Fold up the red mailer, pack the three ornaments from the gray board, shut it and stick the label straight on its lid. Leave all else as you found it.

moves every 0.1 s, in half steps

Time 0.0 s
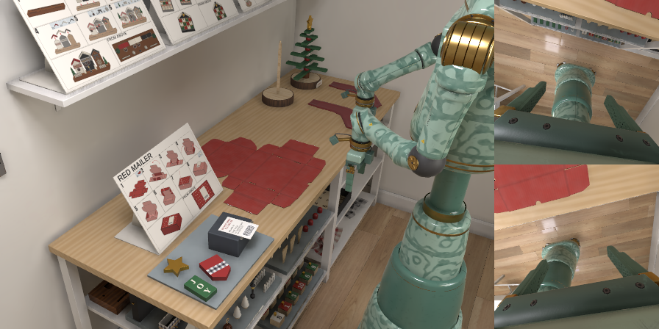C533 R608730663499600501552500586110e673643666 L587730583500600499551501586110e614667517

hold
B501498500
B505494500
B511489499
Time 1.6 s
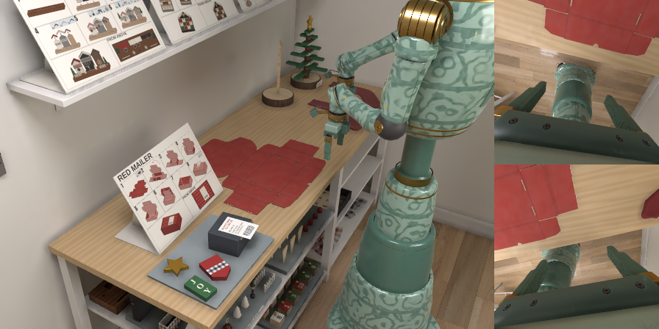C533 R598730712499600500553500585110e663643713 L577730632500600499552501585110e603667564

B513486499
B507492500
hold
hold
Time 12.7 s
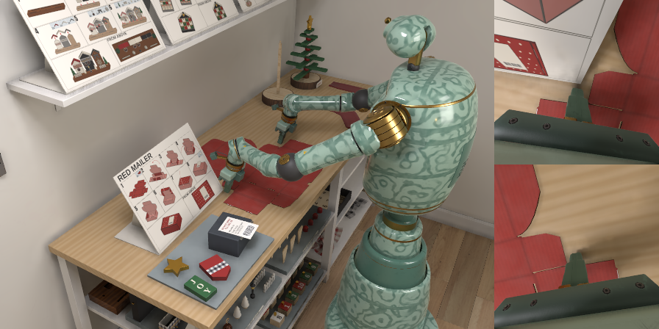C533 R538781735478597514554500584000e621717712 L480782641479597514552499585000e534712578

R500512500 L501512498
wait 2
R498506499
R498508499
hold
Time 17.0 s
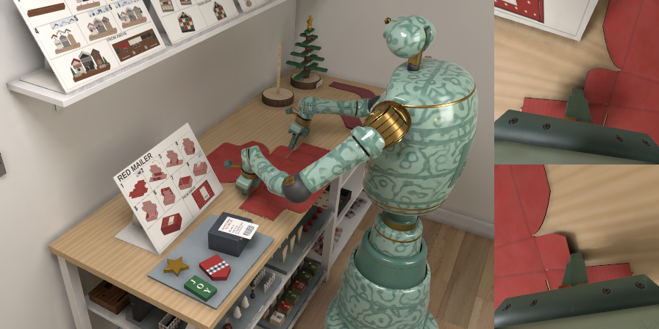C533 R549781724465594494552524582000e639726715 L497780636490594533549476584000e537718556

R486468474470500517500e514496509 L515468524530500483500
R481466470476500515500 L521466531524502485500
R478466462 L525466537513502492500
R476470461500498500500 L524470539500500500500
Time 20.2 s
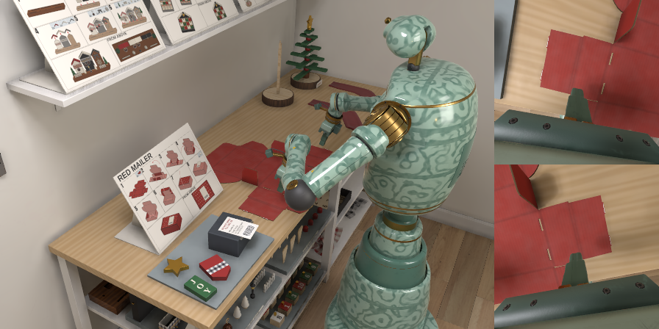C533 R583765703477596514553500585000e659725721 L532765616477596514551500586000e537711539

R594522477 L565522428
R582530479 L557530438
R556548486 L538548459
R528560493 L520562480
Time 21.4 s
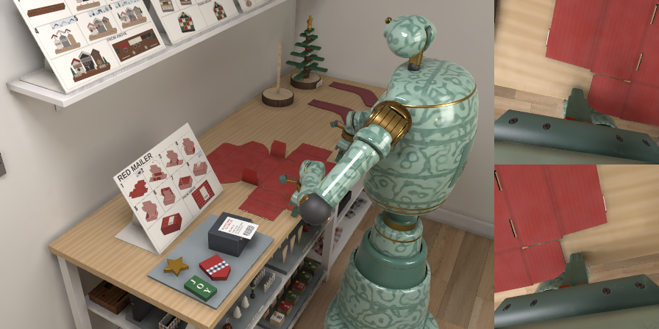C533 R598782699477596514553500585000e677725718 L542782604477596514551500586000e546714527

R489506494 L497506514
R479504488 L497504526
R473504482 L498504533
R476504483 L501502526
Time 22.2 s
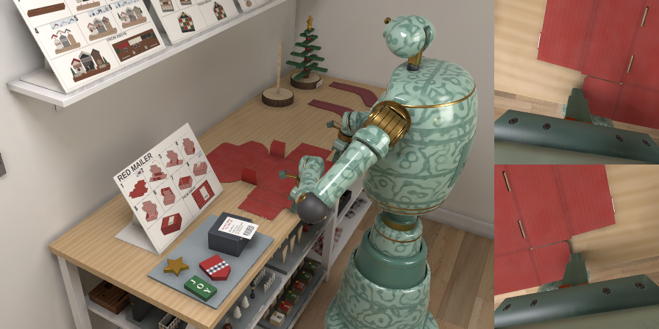C533 R594780697479597516553497585000e672729716 L541780609477597512551502586000e545717532

R489452479 L515452518
R487452476 L516452521
R499484496492500505500 L503484503508500495500
R513520517489500507500 L490520481511500493500
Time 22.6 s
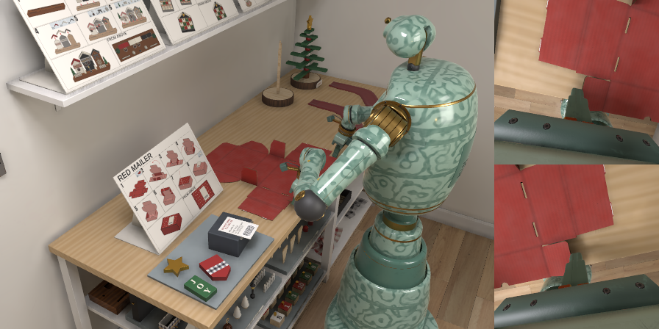C533 R594775696477597513553501585000e671728717 L542775610479597514551498586000e544715532

R516542521487500508500 L487542476513500492500
R509544512484500509500 L493544485516500491500
R498530495483500511500 L501530503516500491500
R491508484483500513500 L511508517519500490500e502492488
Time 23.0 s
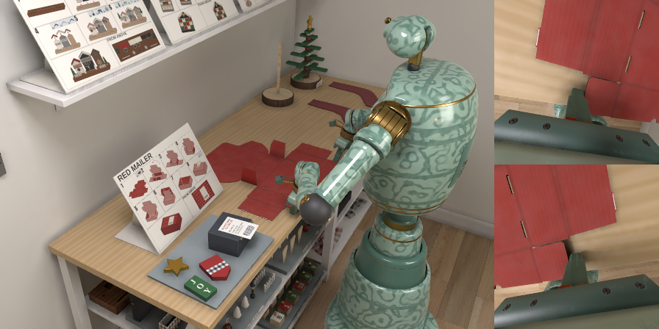C533 R595782697472596504553512584000e679725718 L541782608484596523551488585000e547713525

R489490479477500515500 L512488519524500487500e499480480
R488478481470500517500 L510478519530500483500
R484468475470500519500 L516468525530500481500
R482464468475500516500 L519464530527500484500
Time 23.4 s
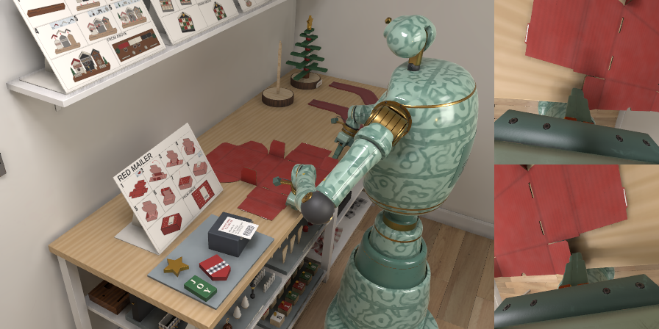C533 R593777694460590486549535580000e683721721 L543777611495590542548465581000e547708519

R480466461 L523464536513500492500
R478470460498500499500 L522468538498500499500
R477468464512500491500 L523468536487500506500
R477472464522500487500 L523474536479500511500
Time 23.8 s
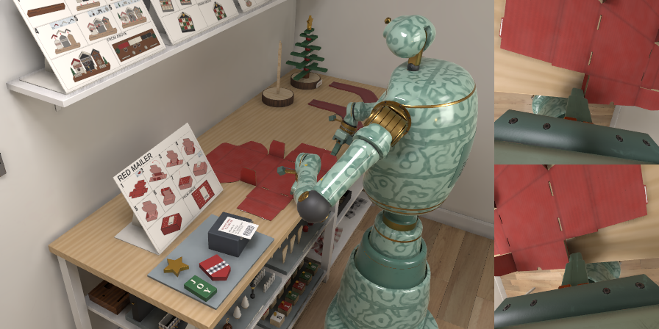C533 R588770686461591487550532580000e678723720 L548770619494591540548467581000e545710524

R476480461527500484500 L524482539473500516500
R476490460530500481500 L525490541468500518500
R475502459533500480500 L527502544467500520500
R472514460532500482500 L525514541469500521500
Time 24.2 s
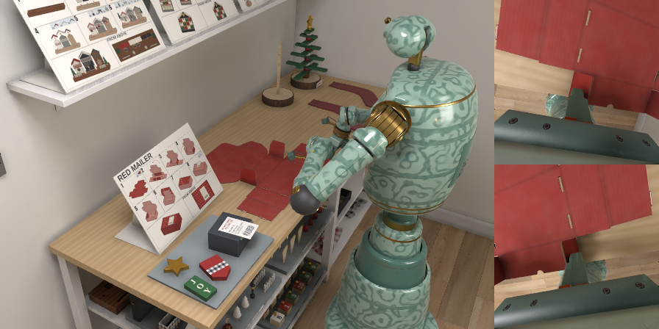C533 R583770678474596508553507585000e659732712 L553770628482596519551492586000e542720545

R475524463521500489500 L521526535480500514500
R483534470 L517534530
R490534479 L514536520
R494532487 L509532512
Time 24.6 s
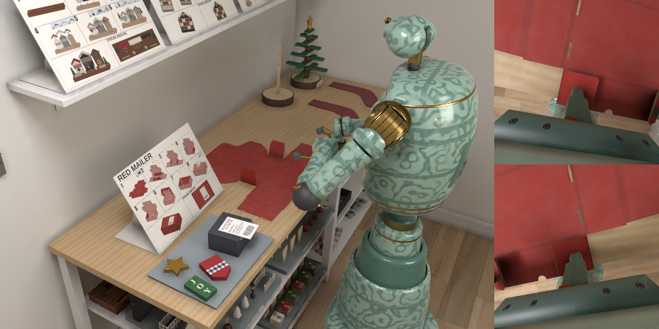C533 R579777672478597514553500585000e650737704 L557777633478597513551500586000e545726558

R496528492 L504528506
R498524495 L503524503
R499514497 L504514501
R502498501 L501498498
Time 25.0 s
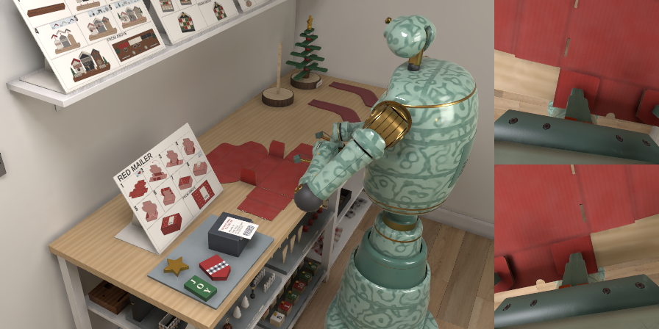C533 R579780671478596514553500585000e650737703 L557780634477596514551500586000e547727558

R507462509 L497462490
R513422522e499488521 L487424478
R522412538 L478412462
R530422553 L468420448
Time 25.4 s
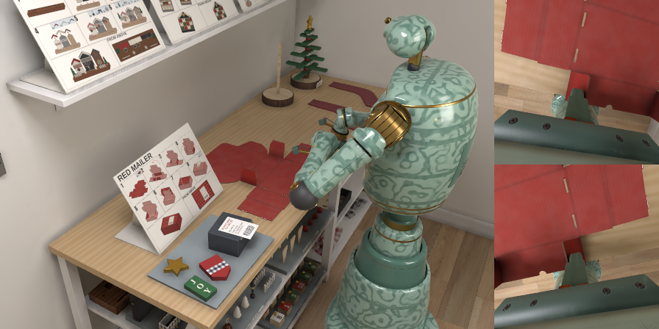C533 R582766677477597513553501585000e651735707 L554766628478596514551499586000e542723555

R532442571 L454440441
R526462582 L439462440498500499500
R513486592 L424488445
R504506599 L414508450
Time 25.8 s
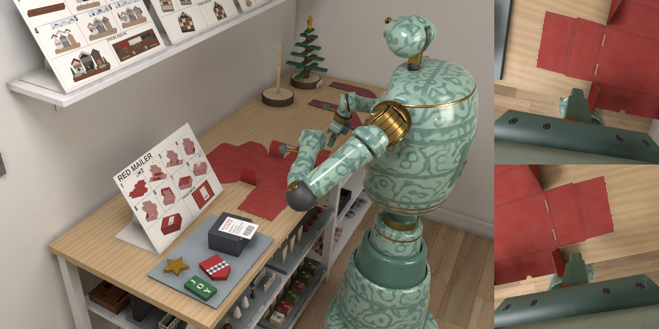C533 R587760695478597513553501585000e659727719 L540760616478597513551500586000e538713540

R499518604 L408516454
R496520605 L404518454
R495520602 L406520455
R497520603e523482513 L406522455
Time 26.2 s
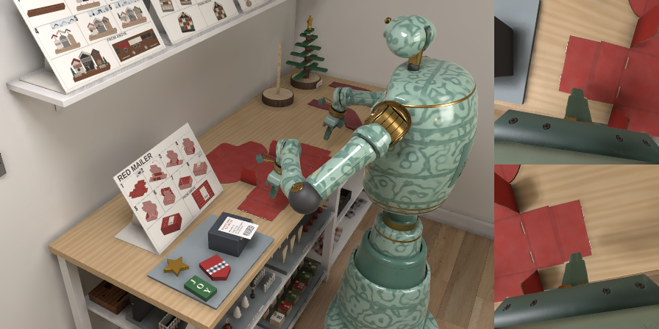C533 R586764717478597513553500585000e668721724 L519764607478597513551500586000e539706529

R497524597 L411524457
R498530587 L421530461
R497546561 L446546474
R499562532 L471560485
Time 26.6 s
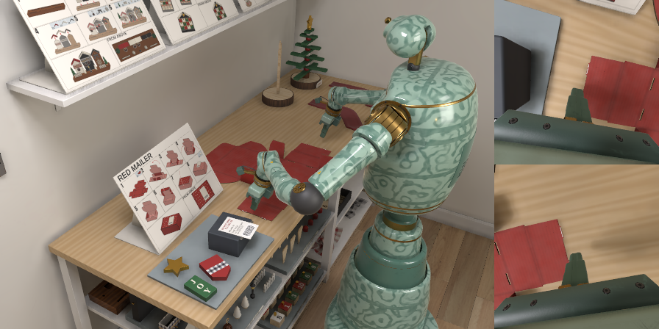C533 R585773734478597513553500585000e670720725 L504772600478597513551500586000e540705526

R500562511 L491560495
R500550500 L501550498
R501536496 L504536501
R501524496 L504526501
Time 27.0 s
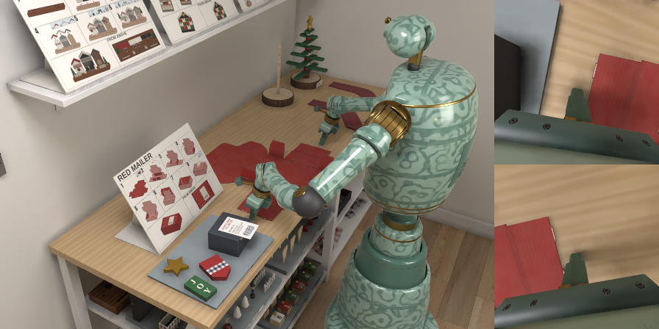C533 R585782735478596514553500585000e670723722 L504782599478597513551500586000e542709528

R501512498 L502514501
R501510498
hold
hold
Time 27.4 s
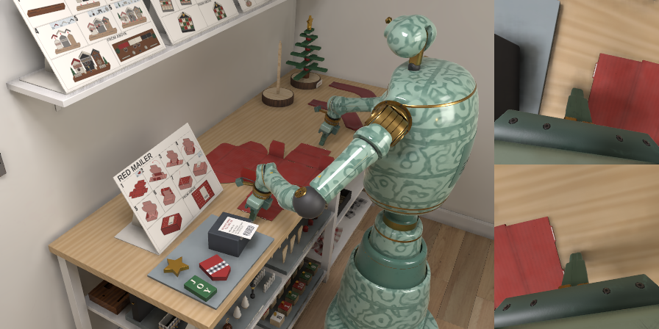C533 R585782735477596514553500585000e670723722 L504782599478597513551500586000e542709528

R484508486 L502506513
R471506475499498497500 L503504527
R467504469 L507504534
R477504477 L506504525
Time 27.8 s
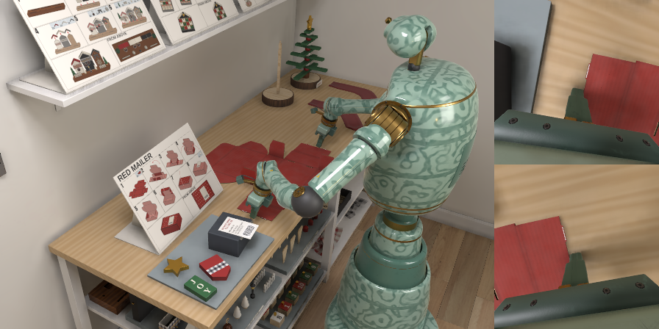C533 R581782731479597514552499585000e665725721 L505782603478597512551501586000e541711531

R488502487 L506502517
R492498493 L505496510
R493484491 L504484512
R491468488 L508466513
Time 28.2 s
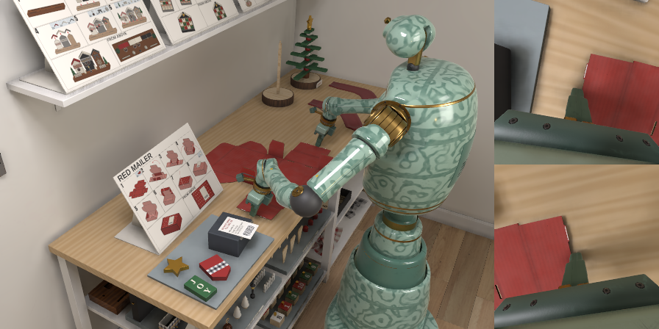C533 R581780730479597515553498585000e665725721 L504780604477597512551502586000e541711532

R489454479 L514452520
R485448471 L518448526
R483450466 L520452533
R485466471 L518466528
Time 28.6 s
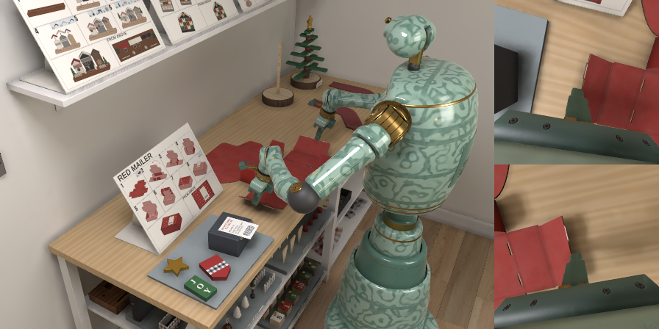C533 R578770726479597515553498585000e662723722 L507769608477597512551502586000e539708532

R503510503494500504500 L499510496508502496500
R521554535489500507500 L479554463511500493500
R522568533486500510500 L479566463513500492500
R513556517485500512500 L490554481515500493500
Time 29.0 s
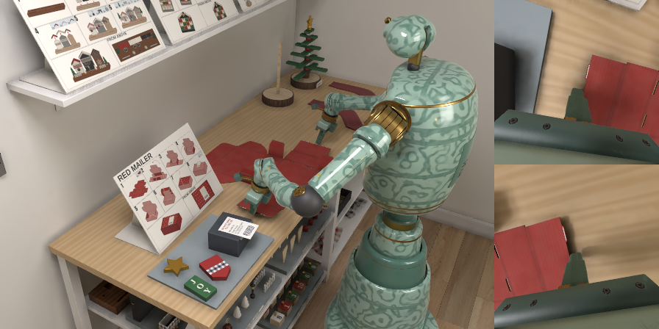C533 R581780731474596508552507585000e667724722 L504779603482596519551493586000e541709528

R501532496483500511500 L503532503518500492500
R492508482483500511500 L511508517519500490500
R487488478478500513500 L513486517522500487500
R488472481473500516500 L511472517527500484500
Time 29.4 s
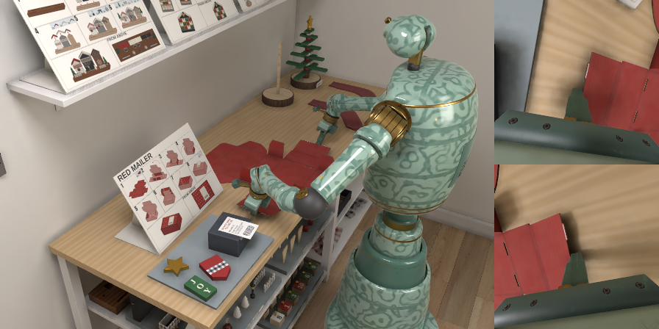C533 R580780729466594494551524583000e670724721 L505780605490594533550476584000e543709526

R487458476478500513500 L513458522522500487500
R486454474 L516452525511500493500
R482452468503500499500 L520452533499500502500
R476452461511500493500e467502503 L524454539489500507500
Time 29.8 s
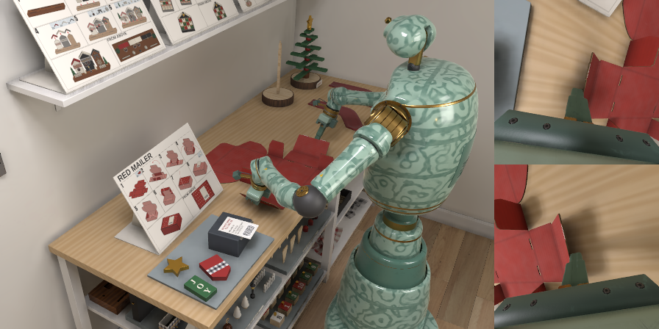C533 R577770724463593491550528582000e670722724 L508770610492592537549471582000e542706524

R470452449520500486500e441508498 L532454552477500511500
R463454438528500482500 L539454563470502517500
R457454431532500482500 L541452570470502519500e459508596
R454454428529500485500 L544454573472500518500
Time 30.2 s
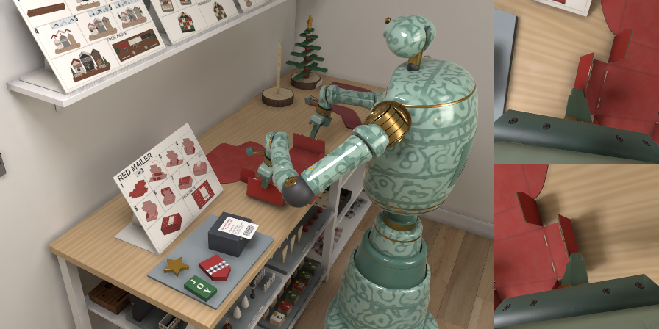C533 R570762713474596506552509585000e654723723 L515762621483596521551491585000e535708538

R453460425518500492500 L546460578481500510500
R452470421 L549470582
R454484422 L546484578499500502500
R456498427 L544498571
